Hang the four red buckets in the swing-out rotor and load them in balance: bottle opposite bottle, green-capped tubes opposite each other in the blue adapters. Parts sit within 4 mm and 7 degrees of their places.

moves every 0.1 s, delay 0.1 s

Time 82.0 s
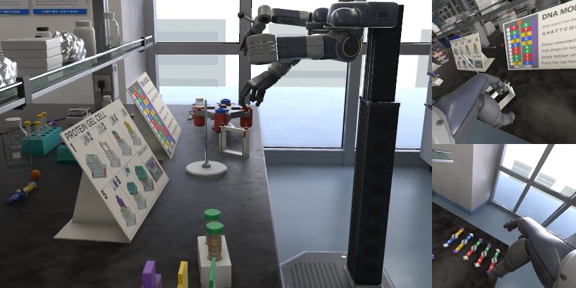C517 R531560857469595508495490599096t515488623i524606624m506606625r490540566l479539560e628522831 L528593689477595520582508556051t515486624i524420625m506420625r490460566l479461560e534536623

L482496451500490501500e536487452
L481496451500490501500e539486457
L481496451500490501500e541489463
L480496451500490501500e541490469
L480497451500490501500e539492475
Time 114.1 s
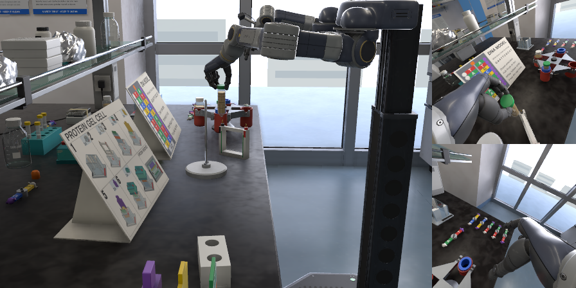C517 R530560809469595508496490599096t515488623i524606624m506606625r490540566l479539560e625529784 L500573671512594533584508446025t515474624i524433626m506434625r490456555l478458551e538526564

B500488500
L501500500 B500476500
B500464501
B500455501
L502499505499500500500 B500449500
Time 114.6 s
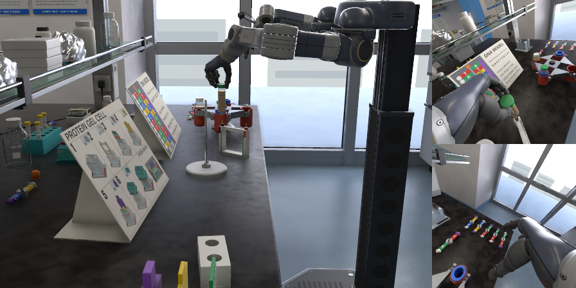C517 R530559820469595509496489599096t515488623i524606624m506606625r490540566l479539560e625529793 L501573682512593534584508446025t515474624i524433626m506434625r490456555l478458551e539526573

B501446500
B501447500
B500452500
B500459501
L501499496t503469489i497518494m500514494 B500468501
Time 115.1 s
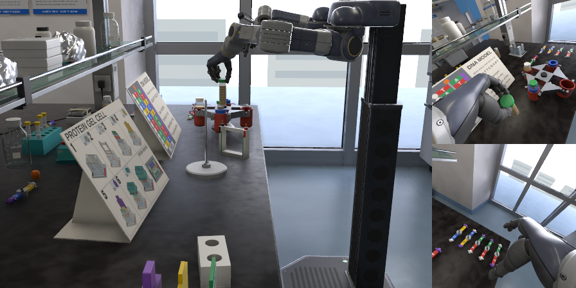C517 R531561850469595508496490599096t515488623i524606624m506606625r490540566l479539560e626529822 L502573712513594533584508446025t515474624i524433626m506434625r490456555l478458551e540526602

B500479500
hold
hold
hold
hold
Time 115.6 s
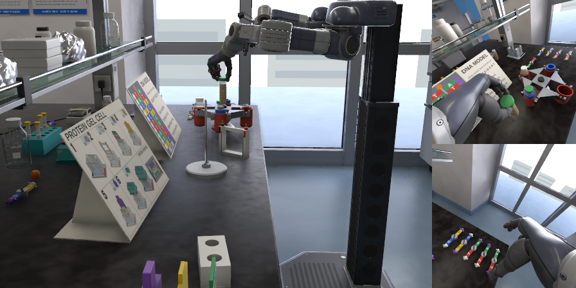C517 R531560856469595508495490599096t515488623i524606624m506606625r490540566l479539560e627529832 L502573718512594533584508446026t515475624i524433626m506435625r490456555l478458551e541526611

hold
hold
hold
hold
hold
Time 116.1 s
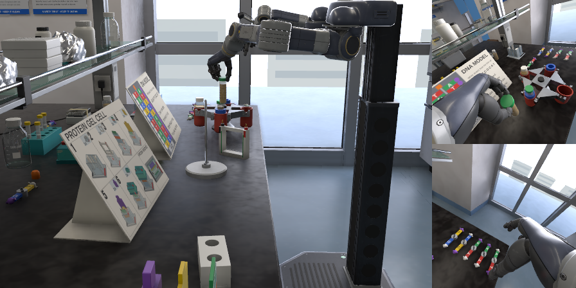C517 R532560857469595508496490599096t515488623i524606624m506606625r490540566l479539560e627529831 L502573719512594533584508446026t515475624i524433626m506435625r490456555l478458551e540526611

L502495506500499500500
R501499499 L502491518500497500500
L503492532500496500500
L503494542500495500500e481488540
L504496547500494500500t504466487i496519493e481489547
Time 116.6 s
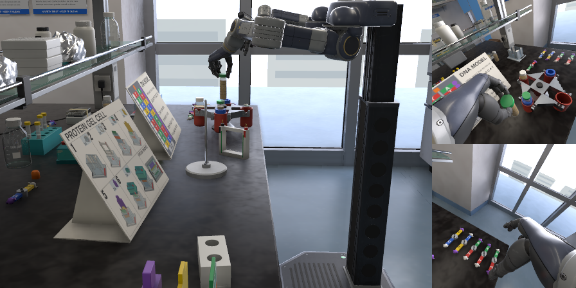C517 R531560857469595508496490599096t515488623i524606624m506606625r490540566l479539560e627529832 L503570729511594533586507450026t515475624i524433625m506435625r490456555l478458551e536524618

L504496549500494501500e483493552
L504497550500494501500t505463484i496521492m499516492e487494553
L504497551501494501500t505459481i497523491m499518491e491496555
L504499551501494500500t506457480i498524491m499519491e495499556
L504499551500494500500t505457480
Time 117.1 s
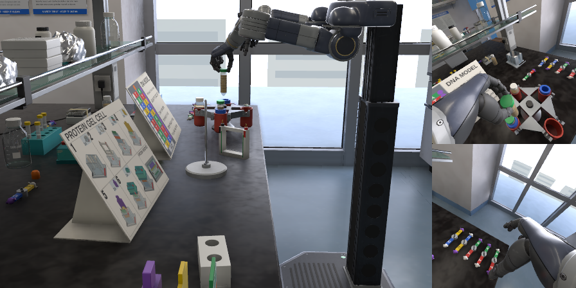C517 R531560857469595508496490599096t515488623i524606624m506606625r490540566l479539560e627529832 L504569758507594535591508460025t515475624i523433625m505435625r490456555l478458551e528519647

L504500550500494501500
L505501550500494501500e508506556
L504503550500494501500i495524490e513507556
L504505549501493500500e518509557
L503509545501493500500e522511553
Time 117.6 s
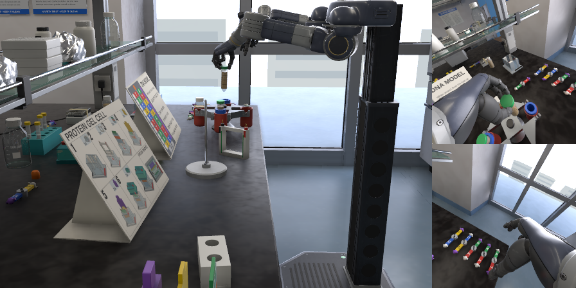C517 R531560857469595508496490599096t515488623i524606624m506606625r490540566l479539560e627529832 L506570787503594535595507470024t514474624i526434625m504436624r490456555l478458551e531522678

L503512538500494501500e524513547
L502514524500496501500e518513532
L502514511501497501500e510512518
L500508503e505507507
Lt506464485i495522492m501514494e503501505
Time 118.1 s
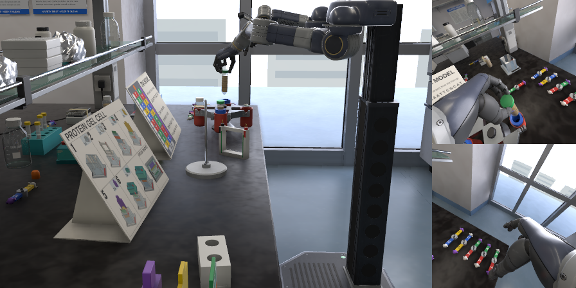C517 R531560857469595508496490599096t515488623i524606624m506606625r490540566l479539560e626529832 L507577802500594535597508479024t514474624i526434625m504436624r490456555l478458551e541528699

Lt505469489i495519493m502512495
hold
L502501498499500500500m501511495
L502505498497500498500
L502509498495500496500
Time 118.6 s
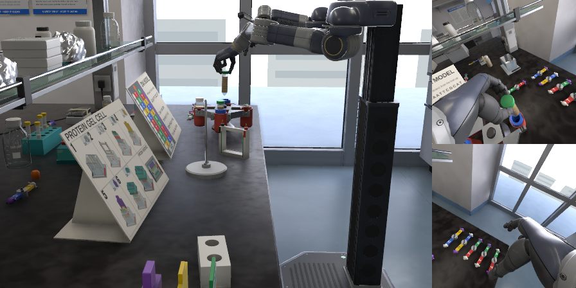C517 R531560857469595508495490599096t515488623i524606624m506606625r490540566l479539560e626529832 L506578802500594534597507479025t516475624i524434625m506436624r490456555l478458551e541528700

L502511498496500497500
L502511498
L501514498
L501518498
L501522498t503468488i496519493m500510496
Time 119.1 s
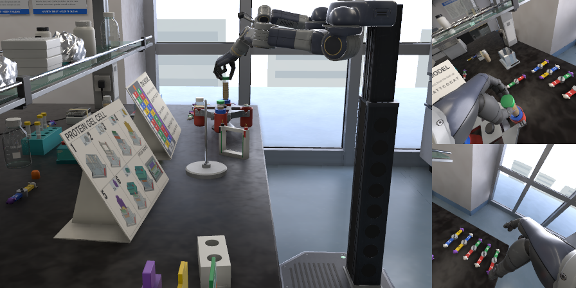C517 R531560857469595508495490599096t515488623i524606624m506606625r490540566l479539560e626529832 L507585802504595530598503479025t516475624i524434625m506436624r490456555l478458551e543532702

L501525498
L501525499
L502523499
L502517499e504506505
L502511498t502475492i498514495m500508497e503503505
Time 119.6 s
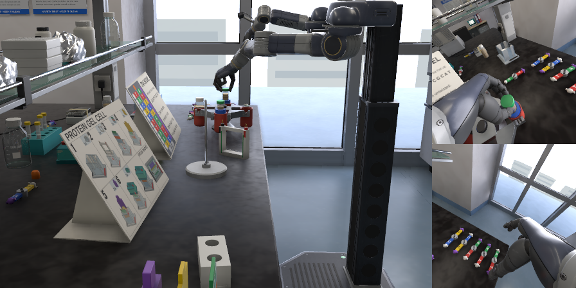C517 R531560857469595508495490599096t515488623i524606624m506606625r490540566l479539560e626529832 L507599802504595530598503479025t515475624i523433625m506436624r490456555l478458551e543539703

L501506498t500491498i499505499m500503499
L501504498t500501500i500499500m500499500
Lt500502500i500498500m500498500
Lt500503500i500497500m500497500
R502500496 L501498499t500503500i500496500m500496500
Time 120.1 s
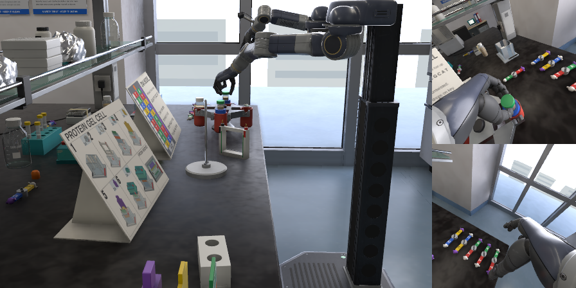C517 R531560857469595508495490599096t515488623i524606624m506606625r490540566l479539560e627529832 L507602802503595530598503479030t515478625i523431625m506434625r490456555l478458551e544540703

R502502493 L501495498t500508500i500491500m500490501r500502504l500502504
R502504490 L502489494t500506500i500494500r500501503l500501503
R502505488 L502484488t500502500i501498500m500495501r500502507l501502506
R502506486 L503486473500499500500t500503500i501497500m500495500r500501503
R502507484e499503500 L504490458500498501500t500502500r500503504l500500503e475485463
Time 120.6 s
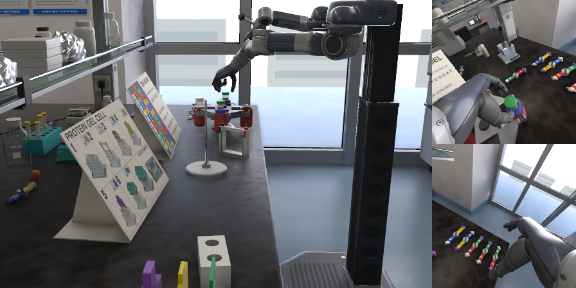C517 R532562853468595508496490599096t515488623i524606624m506606625r490540566l479539560e627530832 L507597799503595530598503479045t515484625i524424626m506424626r490459561l478460555e541538700

R503508481e499501500 L505493449500498501500r500502503l500500502e476483457
R503508480 L506495446500498500500r500501503l500500502e479487453
R503509479 L506496446e483489453
R504511479 L506497446500499500500r500499501e488488456
R504511479 L505498446500498501500r500499501e492487456
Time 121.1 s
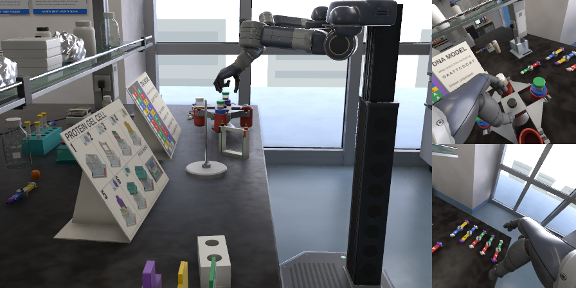C517 R533568842468595508495490599096t515488623i524606624m506606625r490540566l479539560e626531832 L509594771501595531598505483050t515486625i524421626m506420625r490460565l478460559e529530676

R503510479 L506498446l501501501
R503510479 L506498446499499500500r500500501
R503510478 L505497445500498500500e501492452
R503511478 L505497445500498500500e505490452
R503511478 L506498446e510489454
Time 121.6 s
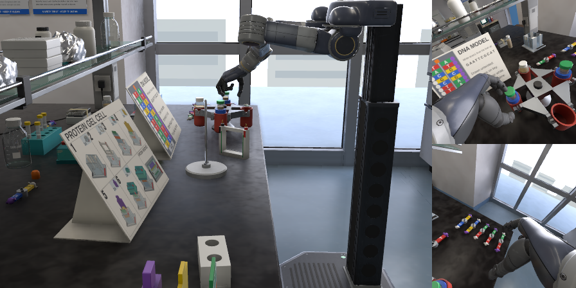C517 R534574831468595508495490599096t515488623i524606624m506606625r490540566l479539560e623534833 L512592741498595532599506486050t515486624i524421626m506420625r490460566l479461560e527524650

R503511478 L506498447500499501500e513491451
R503511479 L506498446500498501500e517492451
R503510479 L505497446500498500500e523490451
R503511479 L505498446500498500500e529489451
R503511479 L506498447e534493450
